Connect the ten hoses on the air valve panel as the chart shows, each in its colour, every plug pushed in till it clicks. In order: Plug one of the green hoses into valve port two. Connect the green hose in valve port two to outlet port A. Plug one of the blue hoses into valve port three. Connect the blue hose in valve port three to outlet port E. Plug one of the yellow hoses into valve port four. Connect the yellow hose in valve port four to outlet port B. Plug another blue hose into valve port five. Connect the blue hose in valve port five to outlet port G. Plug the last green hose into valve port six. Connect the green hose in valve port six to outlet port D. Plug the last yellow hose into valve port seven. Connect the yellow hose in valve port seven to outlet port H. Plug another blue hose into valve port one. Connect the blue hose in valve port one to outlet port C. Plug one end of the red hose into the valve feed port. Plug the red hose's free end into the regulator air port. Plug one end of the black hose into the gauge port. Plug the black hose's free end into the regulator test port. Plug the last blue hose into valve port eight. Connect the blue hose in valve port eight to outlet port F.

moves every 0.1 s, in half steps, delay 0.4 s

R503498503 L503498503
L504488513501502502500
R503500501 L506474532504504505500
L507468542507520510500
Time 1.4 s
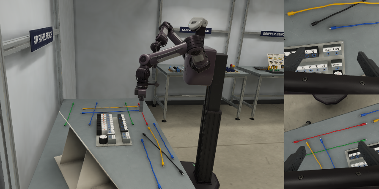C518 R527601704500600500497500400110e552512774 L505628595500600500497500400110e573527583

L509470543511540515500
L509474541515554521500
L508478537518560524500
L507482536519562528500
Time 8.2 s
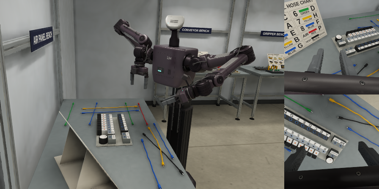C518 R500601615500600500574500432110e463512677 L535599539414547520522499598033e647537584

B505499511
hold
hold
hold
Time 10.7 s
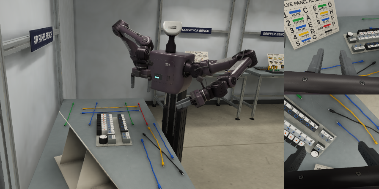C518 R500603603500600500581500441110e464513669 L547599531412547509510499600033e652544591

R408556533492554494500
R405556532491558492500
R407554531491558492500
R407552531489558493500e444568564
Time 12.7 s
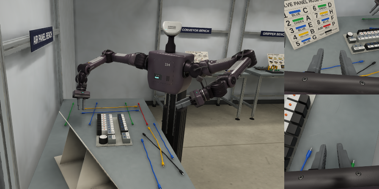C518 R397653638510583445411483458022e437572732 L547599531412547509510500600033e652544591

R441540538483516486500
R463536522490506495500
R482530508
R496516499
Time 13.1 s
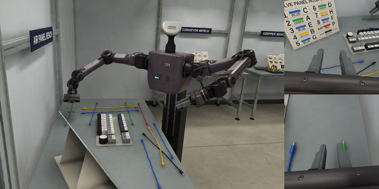C518 R378663649509571431401498485022e435574727 L546599531412547509510500600033e652544591

hold
hold
hold
R502498499
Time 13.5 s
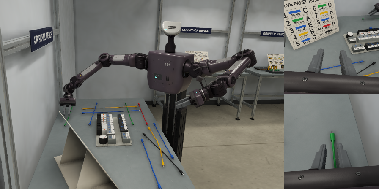C518 R372670652510568428401500487022e433578722 L546599531412547509510500600033e652544591

hold
hold
R504496501
hold
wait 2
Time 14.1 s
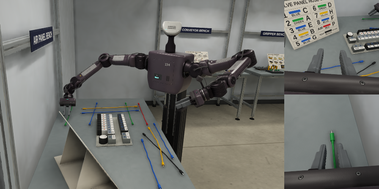C518 R372670652509568427401500487022e433578722 L546599531412547509510500600033e652544591

R503510489
R503524476
R503532470500498500500
R503532470
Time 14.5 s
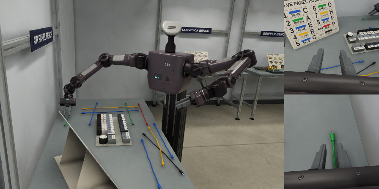C518 R372670651509568427401500487022e433577722 L547599532412547509510500600033e652544591

R504528474
R504522478
R505518482
R505512484
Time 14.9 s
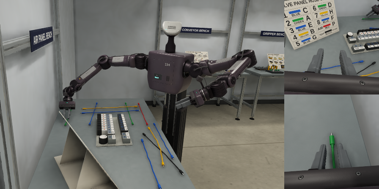C518 R372676645510568428401500486022e431582715 L546599531412547509510499600033e652544591

R505510488
R503508491
R503504495
R501500497
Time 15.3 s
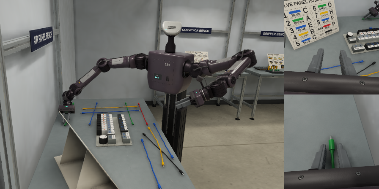C518 R373681641510568427401500486022e431586711 L547599531412547509510500600033e652544591

R502500499
hold
hold
R502500499500498500478
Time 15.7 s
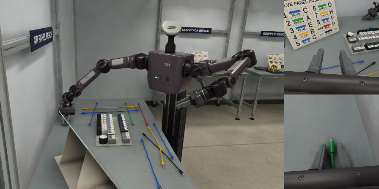C518 R373682639510568427401500486021e431587710 L547599531412547509510500600033e652544591

hold
R502500499500500500500
hold
hold
hold
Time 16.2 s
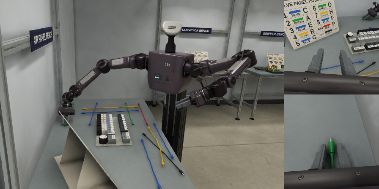C518 R373682639510568428401500486021e431587709 L547599531412547509510500600033e652544591

hold
hold
R507478496
R513456489
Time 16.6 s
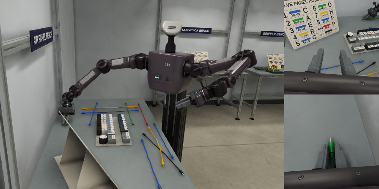C518 R373682639510568427401500486012e431587709 L547599531412547509510500600033e652544591

R526438481
R540430473
R550428465506504492500
R557428461511510482500
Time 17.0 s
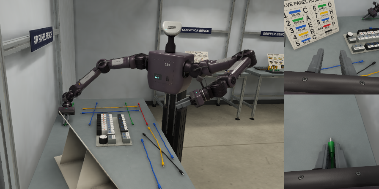C518 R374679638510568427401500486012e431583712 L546599531412547509510499600033e652544591

R563428459516514476500
R565430459519518473500
R568434462520520469500
R571434465521524468500
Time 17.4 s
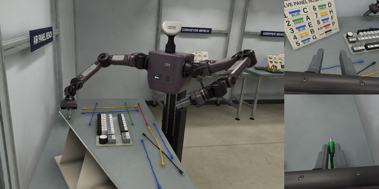C518 R383665631511570429401504489012e432574720 L547599532412547509510500600033e652544591

R571434467523526468500
R571434467523528468500
R576434468523528466500
R577436472523530466500
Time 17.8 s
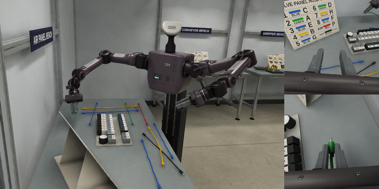C518 R397650623517576437404526506012e433570722 L547599531412547509510499600033e652544591

R578436474523532466500
R578434475521532466500
R579434477519532467500
R579434479519532467500
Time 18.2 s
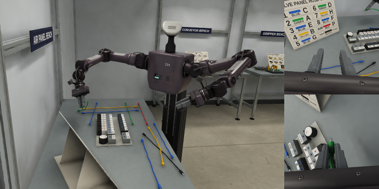C518 R413635615524581447417546532012e432566719 L547599531412547509510500600033e652544591

R579434479517532467500
R579434479515530468500
R579432479514528471500
R579432479512528471500e499482484
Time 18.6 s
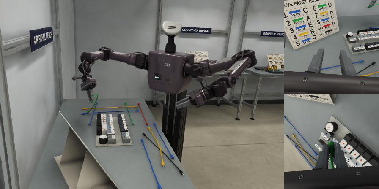C518 R430621610532582453441557558012e431563715 L547599531412547509510499600033e652544591

R578432480512526471500e498482482
R573432479511524474500e499484475
R567438479509522476500e499484477
R557448482505518482500
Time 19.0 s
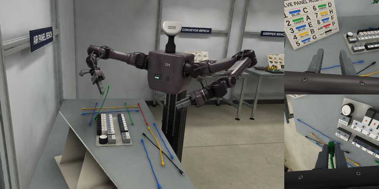C518 R448606605540579454471559575012e431560712 L547599531412547509510499600033e652544591

R542458487
R527472492499502496500
R513484496
R504496501
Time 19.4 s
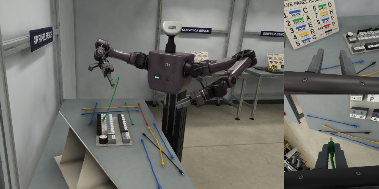C518 R464592600546575452496556583012e430557708 L547599531412547509510499600033e652544591

hold
hold
hold
hold
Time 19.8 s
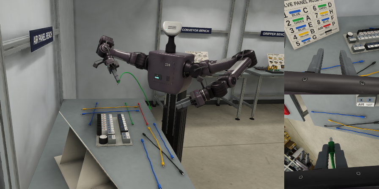C518 R469587597547573451499556583012e430556706 L547599531412547509510499600033e652544591

R500498506
R498498507
hold
R499500504
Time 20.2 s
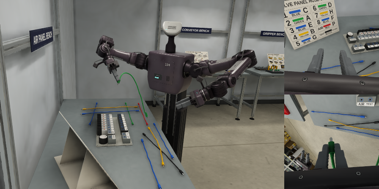C518 R469587597547573451499556583012e430556706 L547599531412547509510499600033e652544591

hold
hold
hold
hold
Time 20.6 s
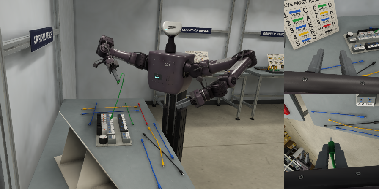C518 R469587598547573451499556583012e430556707 L547599531412547509510499600033e652544591

hold
B500500499
B498503492
B496507479
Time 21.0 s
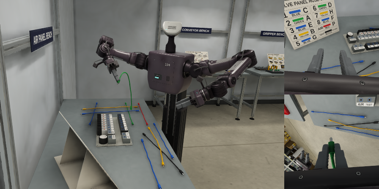C518 R469587598547573451499556583012e430556707 L547599531412547509510499600033e652544591

L503498503 B494511465
B492514453
B490518443
B489520436
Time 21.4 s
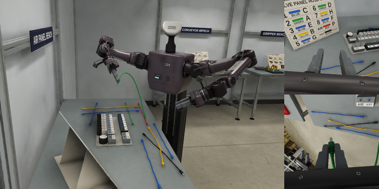C518 R468588600546573450501556583012e433556710 L545599531413547511512499599033e651544588

B488522431
B488523428
B488523428
B489521431
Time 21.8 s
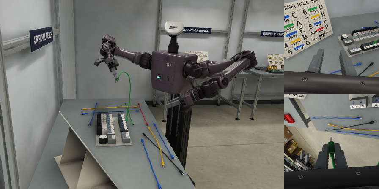C518 R465587616536573442516556581012e449556730 L528599535416547526529500596033e643544573

B490519437
B491517446
B492514456
B494510468
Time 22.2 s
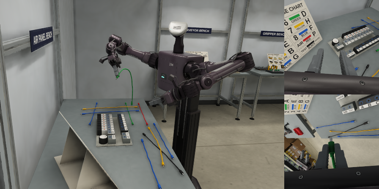C518 R465587634524573436531556577012e474556751 L511599542423547542547499588033e629544555

B497505482
hold
hold
hold
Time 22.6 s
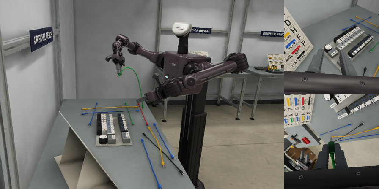C518 R467587648514573433543556571012e492556761 L498599550430547554561499579033e619544545

hold
hold
hold
hold
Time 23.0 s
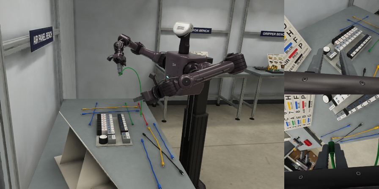C518 R467588650513573433544556570012e494556761 L496599551431547555562499578033e618544544

hold
hold
hold
hold
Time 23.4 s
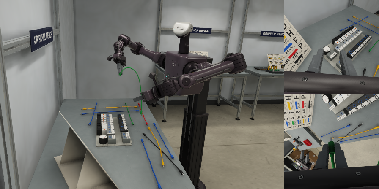C518 R467587650513573433544556570012e494556762 L497599551431547555562500578033e618544544

hold
hold
hold
hold
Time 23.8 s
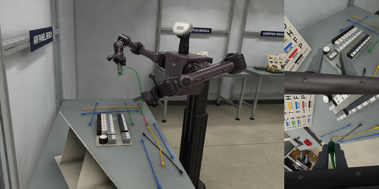C518 R467587650513573433544556570012e494556761 L497599551431547555562499578033e618544544

hold
hold
hold
hold
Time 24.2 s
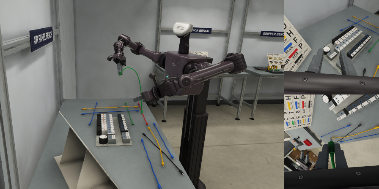C518 R467587650513573433544556570012e494556761 L497599551431547555562499578033e618544544

hold
hold
hold
R497520497
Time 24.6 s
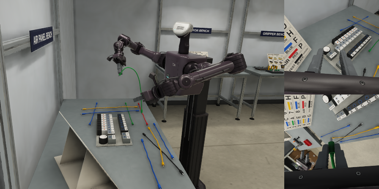C518 R467587650513573433544556570012e494556761 L497599551431547555562499578033e618544544

R493544490
R488564483500498500500
R485576478502498499500
R485588473502498499500
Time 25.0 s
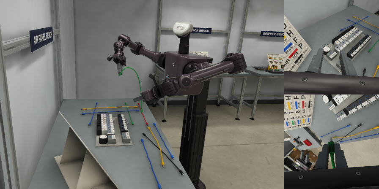C518 R467588649513573433544556570012e493557761 L497599551431547555562499578033e618544544

R488594474500498500500
R490598480498498501500e482524476
R491600484498498501500
R491600486498498501500
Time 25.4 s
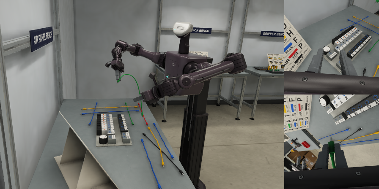C518 R464603645514574434543555571012e489561757 L497599551431547555562499578033e618544544

R489598487498498501500
R483586480
R481568472500502500500
R483542467503514491500
